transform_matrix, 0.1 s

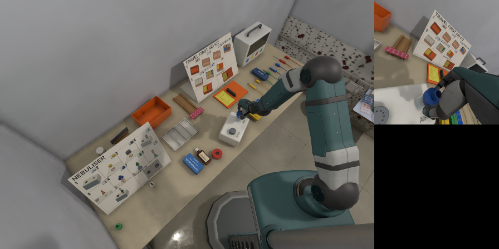R 567 86 948, 0 0 -100, 99 14 0, 29, tips 17 14 124, 14 72 125, 6 44 70. Base. Camera -32 446 1904, 50 -4 -87, -8 -100 1
matrix: -0.137 0.991 -0.002 0.567 0.991 0.137 0.001 0.086 0.002 -0.002 -1.000 0.948; gripper: 0.029; thumb: 0.017 0.014 0.124; index: 0.014 0.072 0.125; middle: 0.006 0.044 0.070
base: 0.000 0.000 0.000

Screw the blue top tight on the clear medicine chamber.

matrix: -0.135 0.991 -0.003 0.567 0.991 0.135 0.000 0.086 0.000 -0.003 -1.000 0.948; gripper: 0.031; thumb: 0.008 0.014 0.124; index: 0.023 0.073 0.125
